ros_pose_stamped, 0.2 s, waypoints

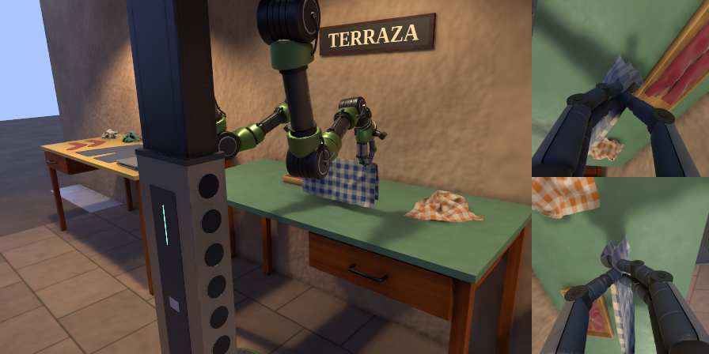R 599 -142 1010, 17 0 -99, -99 3 -17, 0, tips 0 -7 146, 12 4 147, -12 4 147. L 601 149 1011, 17 0 -99, 89 43 15, 0, tips 0 5 145, 12 -5 147, -12 -5 147. Base. Camera -668 -882 1355, 68 69 -26, 70 -71 -4
right_pose: {position: {x: 0.5990, y: -0.1417, z: 1.0102}, orientation: {x: -0.695, y: 0.714, z: -0.059, w: 0.059}}
right_gripper: {position: 0.0000}
right_thumb: {thumb_x: 0.0000, thumb_y: -0.0065, thumb_z: 0.1456}
right_index: {index_x: 0.0115, index_y: 0.0040, index_z: 0.1466}
right_middle: {middle_x: -0.0115, middle_y: 0.0044, middle_z: 0.1471}
left_pose: {position: {x: 0.6007, y: 0.1489, z: 1.0114}, orientation: {x: 0.532, y: 0.843, z: 0.044, w: 0.070}}
left_gripper: {position: 0.0000}
left_thumb: {thumb_x: 0.0000, thumb_y: 0.0046, thumb_z: 0.1451}
left_index: {index_x: 0.0115, index_y: -0.0053, index_z: 0.1468}
left_middle: {middle_x: -0.0115, middle_y: -0.0046, middle_z: 0.1467}
base: {forward: 0.0000, left: 0.0000, turn_left: 0.000}

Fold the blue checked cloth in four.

right_pose: {position: {x: 0.6525, y: -0.1408, z: 1.0103}, orientation: {x: -0.695, y: 0.714, z: -0.061, w: 0.062}}
right_gripper: {position: 0.0005}
right_thumb: {thumb_x: 0.0000, thumb_y: 0.0141, thumb_z: 0.1343}
right_index: {index_x: 0.0115, index_y: -0.0100, index_z: 0.1393}
right_middle: {middle_x: -0.0115, middle_y: -0.0114, middle_z: 0.1391}
left_pose: {position: {x: 0.6540, y: 0.1498, z: 1.0114}, orientation: {x: 0.531, y: 0.843, z: 0.046, w: 0.073}}
left_thumb: {thumb_x: 0.0000, thumb_y: -0.0144, thumb_z: 0.1346}
left_index: {index_x: 0.0115, index_y: 0.0104, index_z: 0.1392}
left_middle: {middle_x: -0.0115, middle_y: 0.0102, middle_z: 0.1394}
base: {forward: 0.0001, left: 0.0001, turn_left: 0.000}
